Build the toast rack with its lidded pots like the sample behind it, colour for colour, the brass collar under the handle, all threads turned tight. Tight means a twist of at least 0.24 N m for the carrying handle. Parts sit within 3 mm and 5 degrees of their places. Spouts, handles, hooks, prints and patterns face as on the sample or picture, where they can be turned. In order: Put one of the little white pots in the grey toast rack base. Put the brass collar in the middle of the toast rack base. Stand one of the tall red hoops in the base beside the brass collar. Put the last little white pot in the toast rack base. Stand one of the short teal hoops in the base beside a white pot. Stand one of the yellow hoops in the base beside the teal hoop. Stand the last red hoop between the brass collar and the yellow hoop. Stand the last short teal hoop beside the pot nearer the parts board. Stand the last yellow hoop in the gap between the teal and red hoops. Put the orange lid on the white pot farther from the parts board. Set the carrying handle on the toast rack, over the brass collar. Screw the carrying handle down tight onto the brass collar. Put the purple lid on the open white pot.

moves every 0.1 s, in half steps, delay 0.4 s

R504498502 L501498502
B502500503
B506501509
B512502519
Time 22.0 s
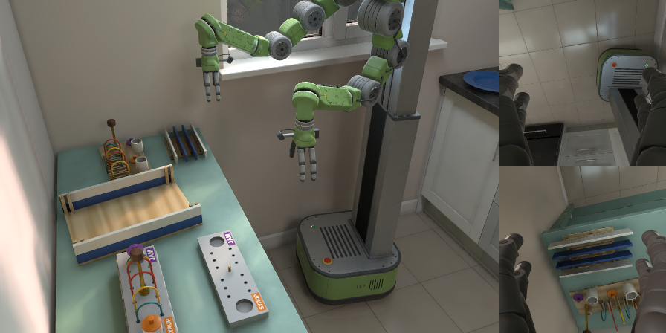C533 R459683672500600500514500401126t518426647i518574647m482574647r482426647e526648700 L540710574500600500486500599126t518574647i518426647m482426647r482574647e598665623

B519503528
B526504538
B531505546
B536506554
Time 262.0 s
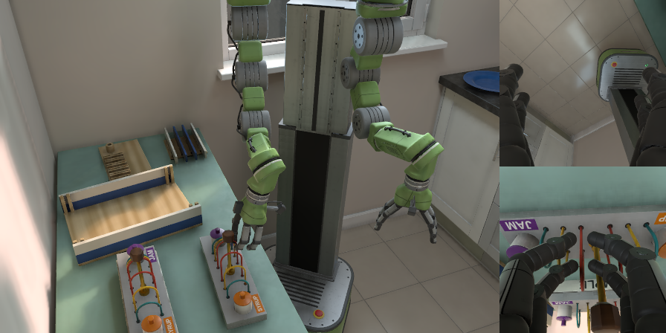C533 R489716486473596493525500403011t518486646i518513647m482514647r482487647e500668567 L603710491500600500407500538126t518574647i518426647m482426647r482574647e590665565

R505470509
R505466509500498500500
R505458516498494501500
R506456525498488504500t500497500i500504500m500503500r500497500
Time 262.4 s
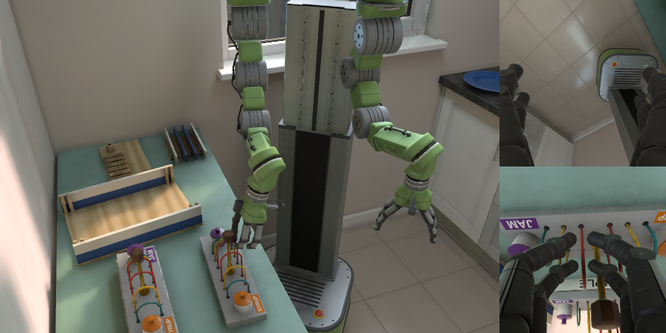C533 R490713487474596493526500403011t518486646i518513647m482514647r482487647e500667567 L603710491500600500407500538126t518574647i518426647m482426647r482574647e590665565

R501470539498480508500t500494500i500507500m500506500r500493500
R492486549497472511500r500494500
R472500550496468512500
R449506547495466510500
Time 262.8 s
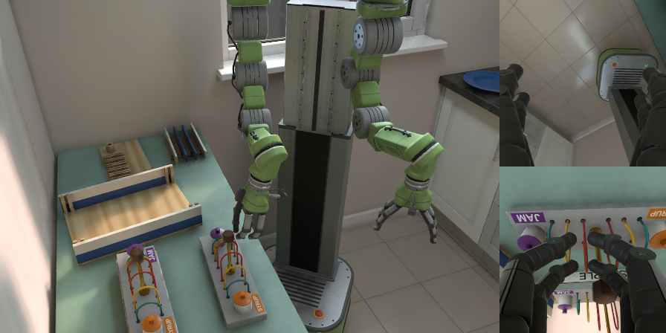C533 R491705490473596490530499405012t518486646i518514647m482514647r482486647e501667569 L603710491500600500407500538126t518574647i518426647m482426647r482574647e590665565

R433514543493466511500
R425518539493466511500
R431524533492470510500
R443532525494474509500
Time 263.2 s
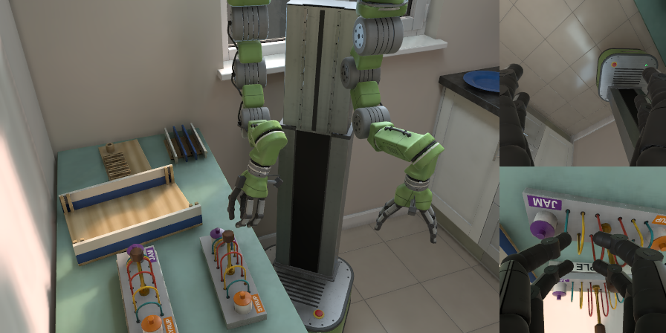C533 R486704499469593480551499414023t518480646i518520647m482519647r482480647e499673583 L603710491500600500407500538126t518574647i518426647m482426647r482574647e590665565

R464544517494482506500
R480546510
R492530507498498501500
R498510504
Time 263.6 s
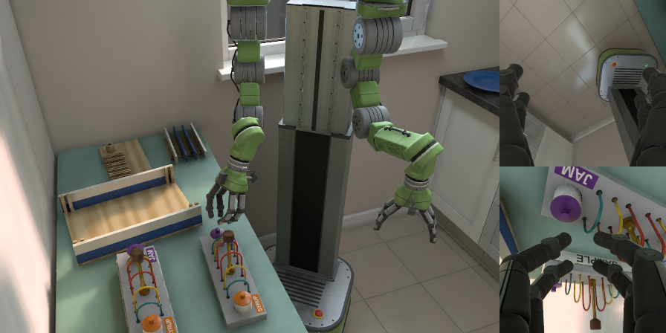C533 R471709506468589468570499428024t518480646i518520647m482520647r482480647e496678598 L603710491500600500407500538126t518574647i518426647m482426647r482574647e590665565

hold
hold
R501510502501500502500
R500522500
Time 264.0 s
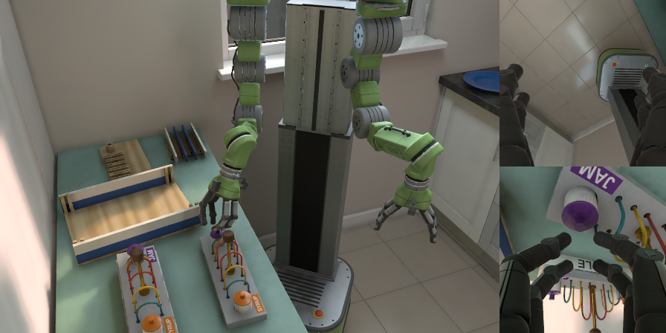C533 R469716507468588466572499431024t518480646i518520647m482520647r482480647e496680603 L603710491500600500407500538126t518574647i518426647m482426647r482574647e590665565

R500524500
R499520503
R499512503
R499504503
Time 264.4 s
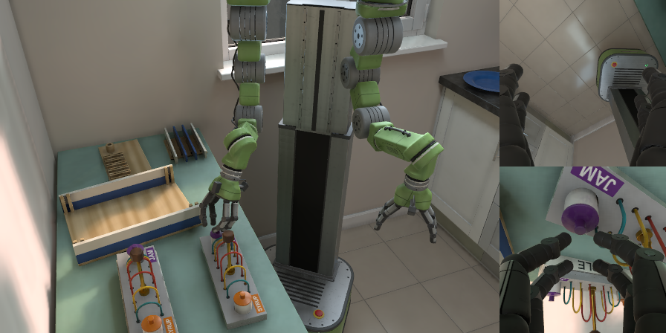C533 R469718507468588466572500431024t518480646i518520647m482520647r482480647e496680603 L603710491500600500407500538126t518574647i518426647m482426647r482574647e590665565

hold
Rt500502500i500497500m500497500r500503500
Rt500505500i500495500m500495500r500505500
Rm500495500r500505500
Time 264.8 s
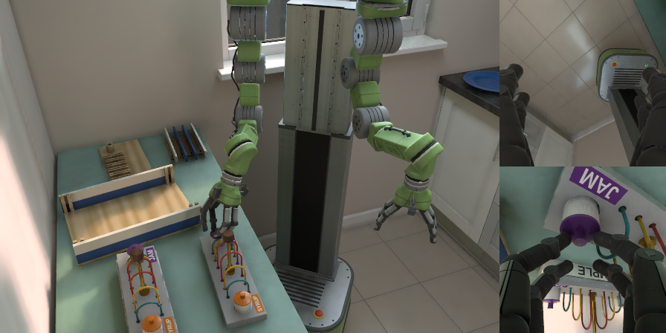C533 R469721507468588466572500431024t518480646i518520647m482520647r482480647e496681603 L603710491500600500407500538126t518574647i518426647m482426647r482574647e590665565

Rt500505500i500495500m500495500r500505500
Rt500501500i500495500m500496500r500505500
Rt500503498i500495498m500496498r500504498
Rt500504498i500494497m500495497r500505497
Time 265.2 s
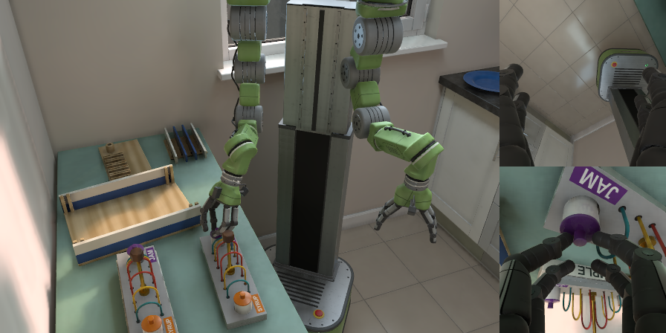C533 R469721507468588466572500431018t518483647i518517647m482516647r482484647e496681603 L603710491500600500407500538126t518574647i518426647m482426647r482574647e590665565

Rt500503499i500497499m500499499r500501499
Rt500499500i500502500m500505501r500495501
Rt500497500i500505501m500508502r500492502
Rt500497500i500506501m500507501r500493501
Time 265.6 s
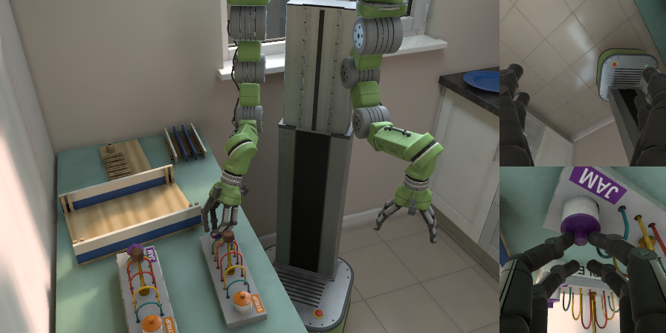C533 R469721507468588466572500431012t518485646i518513646m482510645r482490645e496681603 L603710491500600500407500538126t518574647i518426647m482426647r482574647e590665565

Rt500497501i500506502
Rt500499500
Ri500504501
Ri500504501
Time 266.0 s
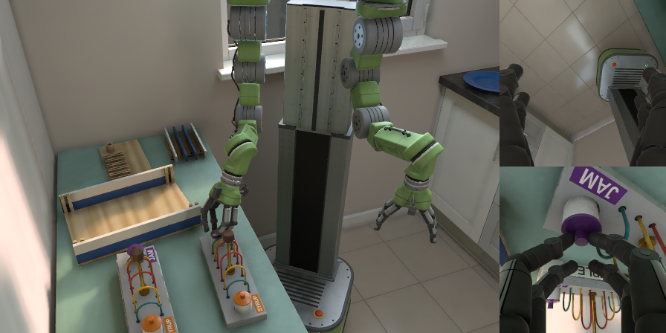C533 R469721507468588466572500431017t518482646i518516646m482516646r482484646e496681603 L603710491500600500407500538126t518574647i518426647m482426647r482574647e590665565

hold
hold
hold
Ri500501500
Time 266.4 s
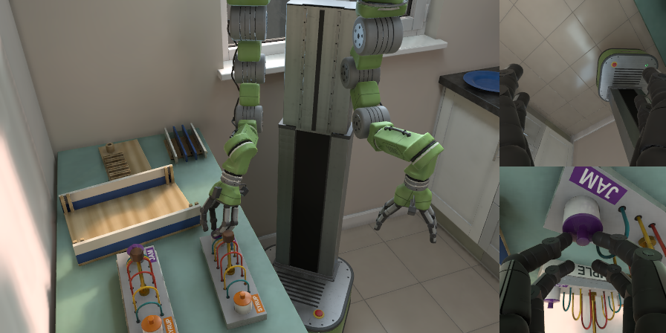C533 R469721507468588466572500431022t518482646i518519647m482518646r482482646e496681603 L603710491500600500407500538126t518574647i518426647m482426647r482574647e590665565

hold
Ri500500501
R499498503i500499501
R499488503
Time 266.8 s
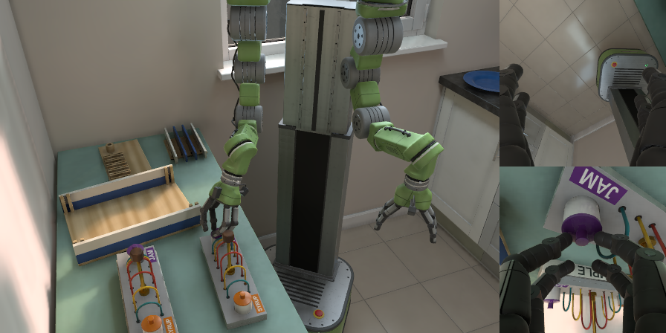C533 R469721507468588466572500431023t518482646i518520647m482518646r482482646e496681603 L603710491500600500407500538126t518574647i518426647m482426647r482574647e590665565

R499474503i500499500
R501460502
R505450501t500497500i500502499m500503500r500497500
R519442505t500492500i500507499m500509500r500491500
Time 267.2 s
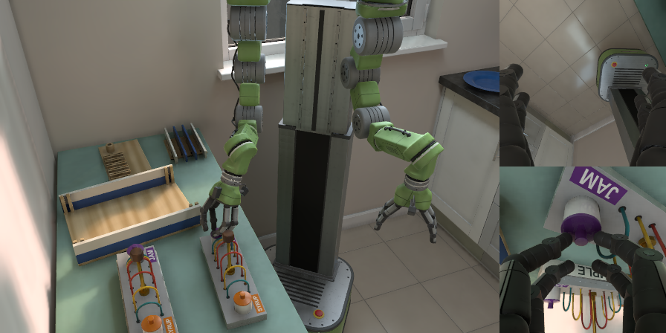C533 R469720507468588466572500431022t518482646i518520647m482518646r482482646e496680603 L603710491500600500407500538126t518574647i518426647m482426647r482574647e590665565

R537440508t500487500i500513499m500514500r500486500
R560444510t500484500i500517500m500517500r500483500
R574452514t500484500i500517500m500517500r500483500
R567470513
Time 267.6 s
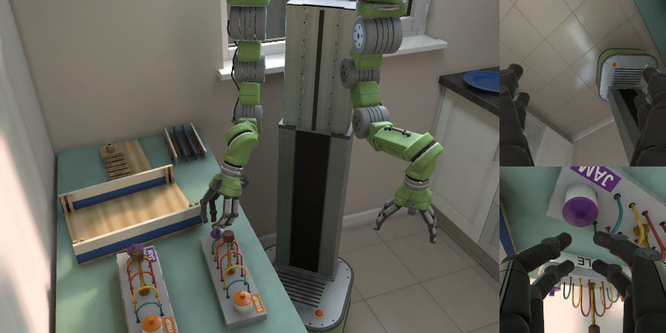C533 R470710507468588466572500431028t518478646i518522647m482521646r482479646e496679602 L603710491500600500407500538126t518574647i518426647m482426647r482574647e590665565

R550492509
R529520506t500498500
R514540503
R504530502500500500500
